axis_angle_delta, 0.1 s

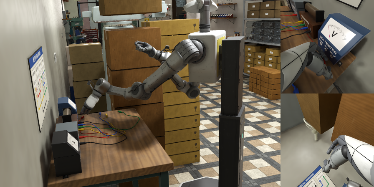R 500 20 460, 39 90 22, 78 -44 45, 12, tips 16 31 122, 18 71 124, 7 47 80, -11 43 71. L 836 243 41, 67 -2 -74, 27 -92 27, 12, tips 16 -31 122, 18 -70 124, 7 -47 80, -11 -43 72. Base. Camera -372 1701 656, 44 -86 -27, -89 -44 -6

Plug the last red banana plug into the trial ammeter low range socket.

right position: 0.0 0.0 0.0; rotation: 0.86 -0.28 0.42 0.1; gripper: 1.2; thumb: 0.0 0.0 0.0; index: 0.0 0.0 0.0; middle: 0.0 0.0 0.0; ring: 0.0 0.0 0.1
left position: 0.9 0.9 -1.4; rotation: -0.76 -0.31 -0.57 0.3; thumb: 0.0 0.0 0.0; index: 0.0 0.0 0.0; middle: 0.0 0.0 0.0; ring: 0.0 0.0 0.0
base: 0.0 0.0 0.0
